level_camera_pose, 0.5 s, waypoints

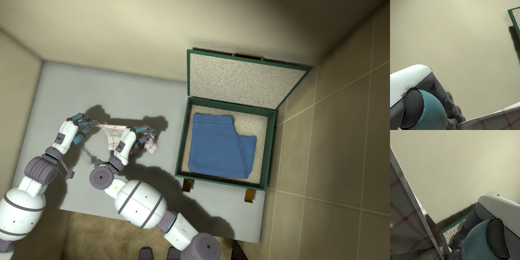R -186 1109 157, 67 67 32, 14 -54 83, 0, tips 20 48 154, 30 65 156, 5 61 155. L -425 1108 197, 42 78 45, -13 55 -83, 0, tips 18 -54 153, 31 -61 154, 5 -62 154. Base. Camera 1330, 0 99 15, 100 0 0
R453777289567567532514446583000t500500500i500500500m500500500 L394777299542578545487555417000t500500500i500500500m500500500 B500500500

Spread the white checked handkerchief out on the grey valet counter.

R455788301568566532514446583000t505537483i499476489m501488494 L396788310542578546487555418000t507470487i497521490m502509495
